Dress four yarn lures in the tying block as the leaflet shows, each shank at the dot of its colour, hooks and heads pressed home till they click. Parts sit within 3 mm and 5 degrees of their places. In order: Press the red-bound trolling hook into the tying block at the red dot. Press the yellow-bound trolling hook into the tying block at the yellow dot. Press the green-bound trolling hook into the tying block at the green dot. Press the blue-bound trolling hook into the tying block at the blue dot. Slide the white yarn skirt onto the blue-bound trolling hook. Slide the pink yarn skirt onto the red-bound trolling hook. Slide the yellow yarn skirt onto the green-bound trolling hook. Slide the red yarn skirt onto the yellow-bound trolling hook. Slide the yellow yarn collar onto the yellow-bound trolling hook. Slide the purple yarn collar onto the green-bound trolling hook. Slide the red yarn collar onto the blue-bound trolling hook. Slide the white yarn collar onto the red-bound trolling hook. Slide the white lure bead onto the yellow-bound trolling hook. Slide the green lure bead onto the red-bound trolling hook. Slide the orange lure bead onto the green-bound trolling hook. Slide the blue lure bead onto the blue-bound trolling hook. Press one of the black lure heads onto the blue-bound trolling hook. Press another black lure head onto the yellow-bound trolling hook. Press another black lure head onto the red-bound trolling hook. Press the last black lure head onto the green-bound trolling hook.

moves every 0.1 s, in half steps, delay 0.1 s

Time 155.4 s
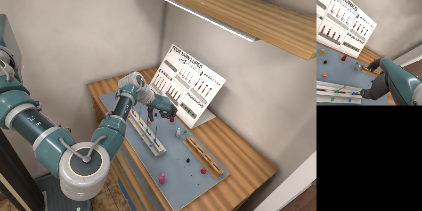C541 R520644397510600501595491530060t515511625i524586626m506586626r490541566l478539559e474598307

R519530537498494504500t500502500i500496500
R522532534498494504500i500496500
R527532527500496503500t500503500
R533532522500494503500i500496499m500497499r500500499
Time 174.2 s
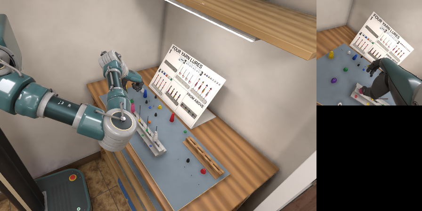C541 R483648444499600503580499560043t515517624i524576626m506576625r490541564l479539559e483609346

R467538599499484499500r500499501e488512589
R467540599499484499500
R467538599499484499500
R466538597499484499500
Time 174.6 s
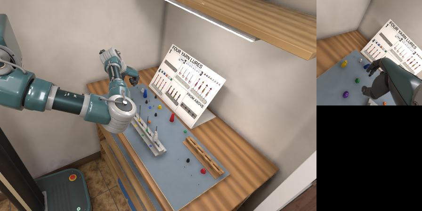C541 R477655465499600501573500569043t515518624i524576626m506576625r490540566l479539559e481612366

R471538590499488499500
R474536576501492499500e469506568
R481532554501494499500
R490526531
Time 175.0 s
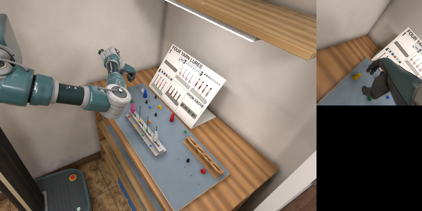C541 R471664484499600499566501575043t515518624i524576626m506576625r490540566l479539559e474615383

R495516512
hold
hold
hold
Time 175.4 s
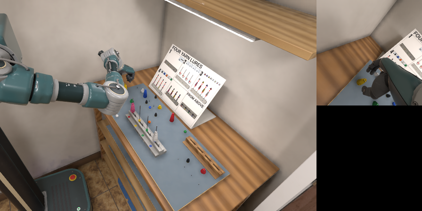C541 R470667488500600499565501576043t515518624i524576626m506576625r490540566l479539559e472616387

R497516500t500505500i500494500m500496500
R497530500
R497536500501500499500i500494500m500496500
R500532500t500504500i500494500m500496500
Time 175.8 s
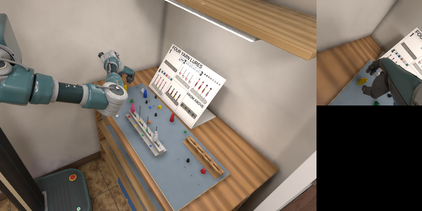C541 R470670488500600500565500576036t515521624i524571626m506573625r490540566l479539559e471617386

R499528499i500494500m500496500
R497522500t500504500i500494500m500496500
R497516500t500504500i500494500m500496500
R499512501t500504500i500494500m500496500
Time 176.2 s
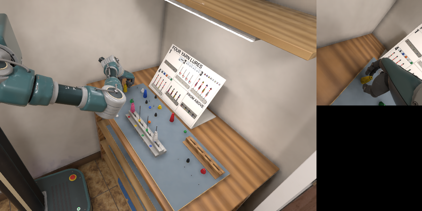C541 R470676488500600500565500576026t515525624i524564626m506568625r490540566l479539559e469620386

Rt500504500i500494500m500496500
Rt500504500i500494499m500496500
Rt500504500i500494499m500496500
Rt500499500i500499500m500496500
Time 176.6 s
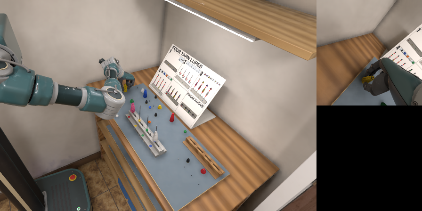C541 R470678488500600500565500576016t515529624i524557626m506563625r490540566l479539559e469621386

Rt500499500m500495500
hold
Rm500495500
Rt500504499i500498499m500500499
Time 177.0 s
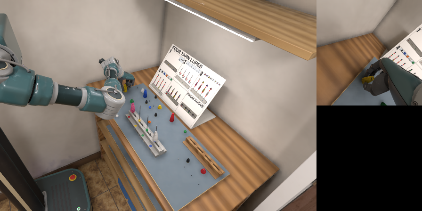C541 R470678488500600500565500576014t515528625i524557626m506558625r490540566l479539559e469621386

R499498499t501508498i499496499m500499499r500500499l500500499
R502488493t500507499r500500497l500500498
R509474486l500500497
R523462469m500497499r500500497e529480469
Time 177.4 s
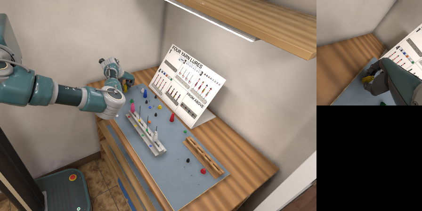C541 R470677488500600500565500576012t515530624i524556626m506558625r490540565l479539558e469621385

R538456453501502501500t501505499r500501498l501501498e537476451
R550454436501504501500r500501498e539476436
R557456428500506500500r500501498l500501498e537476430
R558458424500506500500
